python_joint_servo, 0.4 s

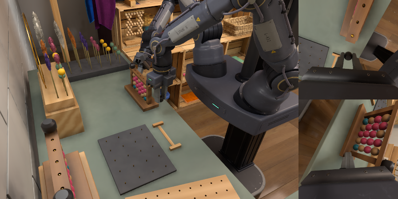R joints 97 53 66 132 -77 15 -112, 376 -275 35, 55 46 -70, 53 45 71, 0. L joints -28 46 12 104 -33 50 -9, 379 -39 88, 0 0 -100, -96 -29 0, 24. Torso joints 482. Base. Camera 737 580 612, -36 -72 -60, -90 44 1
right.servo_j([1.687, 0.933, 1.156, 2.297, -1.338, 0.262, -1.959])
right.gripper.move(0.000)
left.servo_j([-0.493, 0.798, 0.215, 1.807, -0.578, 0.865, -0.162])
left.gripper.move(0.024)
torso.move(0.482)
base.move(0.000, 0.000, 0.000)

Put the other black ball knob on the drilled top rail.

right.servo_j([1.670, 0.931, 1.136, 2.292, -1.354, 0.255, -1.943])
left.servo_j([-0.567, 0.745, 0.171, 1.745, -0.472, 0.956, 0.088])
left.gripper.move(0.015)
